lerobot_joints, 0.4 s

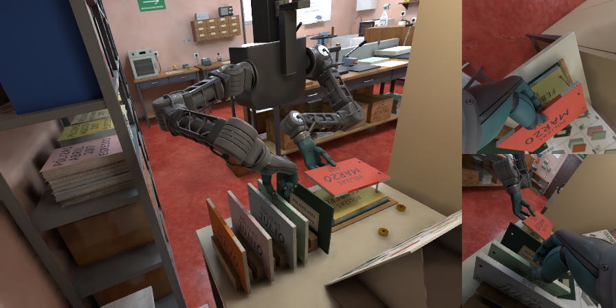R joints 72 74 -70 82 123 -82 -78, 506 -428 167, 1 4 -100, 12 99 4, 15, tips 15 32 125, 24 62 125, 7 62 125, -10 41 66. L joints 43 -1 -83 102 -7 -98 -107, 451 -143 101, 99 -14 -5, 4 -6 100, 4, tips 16 -33 124, 21 -52 126, 5 -52 125, -12 -49 121. Torso joints 304. Base. Camera 918 -785 569, -78 43 -45, 54 83 -12
{"right_j1.pos": 71.7, "right_j2.pos": 74.1, "right_j3.pos": -70.0, "right_j4.pos": 82.0, "right_j5.pos": 122.9, "right_j6.pos": -82.4, "right_j7.pos": -77.9, "right_grip.pos": 16, "right_thumb_x.pos": 15.2, "right_thumb_y.pos": 32.0, "right_thumb_z.pos": 124.6, "right_index_x.pos": 23.7, "right_index_y.pos": 62.0, "right_index_z.pos": 125.1, "right_middle_x.pos": 6.8, "right_middle_y.pos": 62.2, "right_middle_z.pos": 125.1, "right_ring_x.pos": -10.1, "right_ring_y.pos": 40.6, "right_ring_z.pos": 65.7, "left_j1.pos": 43.1, "left_j2.pos": -1.4, "left_j3.pos": -82.6, "left_j4.pos": 102.3, "left_j5.pos": -6.9, "left_j6.pos": -98.4, "left_j7.pos": -106.6, "left_grip.pos": 4, "left_thumb_x.pos": 15.9, "left_thumb_y.pos": -33.0, "left_thumb_z.pos": 124.1, "left_index_x.pos": 20.7, "left_index_y.pos": -52.0, "left_index_z.pos": 126.1, "left_middle_x.pos": 4.6, "left_middle_y.pos": -51.6, "left_middle_z.pos": 124.8, "left_ring_x.pos": -11.7, "left_ring_y.pos": -49.2, "left_ring_z.pos": 121.3, "t1.pos": 303.7, "forward.pos": 0.0, "left.pos": 0.0, "turn_left.pos": 0.0}

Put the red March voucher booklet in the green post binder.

{"right_j1.pos": 71.7, "right_j2.pos": 74.1, "right_j3.pos": -70.0, "right_j4.pos": 82.0, "right_j5.pos": 122.9, "right_j6.pos": -82.4, "right_j7.pos": -77.9, "right_grip.pos": 16, "right_thumb_x.pos": 15.1, "right_thumb_y.pos": 32.3, "right_thumb_z.pos": 124.7, "right_index_x.pos": 23.7, "right_index_y.pos": 62.1, "right_index_z.pos": 125.1, "right_middle_x.pos": 6.8, "right_middle_y.pos": 62.3, "right_middle_z.pos": 125.0, "right_ring_x.pos": -10.1, "right_ring_y.pos": 40.6, "right_ring_z.pos": 65.8, "left_j1.pos": 41.3, "left_j2.pos": -0.3, "left_j3.pos": -82.3, "left_j4.pos": 102.4, "left_j5.pos": -7.9, "left_j6.pos": -94.9, "left_j7.pos": -103.1, "left_grip.pos": 0, "left_thumb_x.pos": 17.4, "left_thumb_y.pos": -69.9, "left_thumb_z.pos": 105.2, "left_index_x.pos": 18.7, "left_index_y.pos": -26.0, "left_index_z.pos": 113.5, "left_middle_x.pos": 4.7, "left_middle_y.pos": -48.4, "left_middle_z.pos": 123.6, "left_ring_x.pos": -11.0, "left_ring_y.pos": -44.3, "left_ring_z.pos": 118.9, "t1.pos": 303.7, "forward.pos": 0.0, "left.pos": 0.1, "turn_left.pos": 0.0}
